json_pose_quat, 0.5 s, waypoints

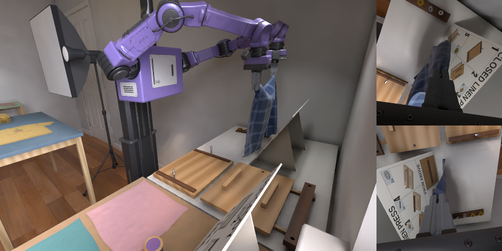R 555 70 1138, 1 9 -100, -99 11 0, 2. L 583 332 1170, 0 0 -100, 98 19 0, 2. Base. Camera 721 -742 1239, -50 80 -32, 85 52 -3
{"right": {"position": [0.555, 0.070, 1.138], "rotation": [0.032, -0.665, 0.746, 0.030], "gripper": 0.002}, "left": {"position": [0.583, 0.332, 1.170], "rotation": [0.001, 0.637, 0.770, -0.002], "gripper": 0.002}, "base": [0.000, 0.000, 0.000]}

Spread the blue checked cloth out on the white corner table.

{"right": {"position": [0.564, 0.052, 1.161], "rotation": [0.001, -0.659, 0.752, 0.002], "gripper": 0.000}, "left": {"position": [0.603, 0.346, 1.161], "rotation": [0.000, 0.750, 0.661, -0.001], "gripper": 0.000}}
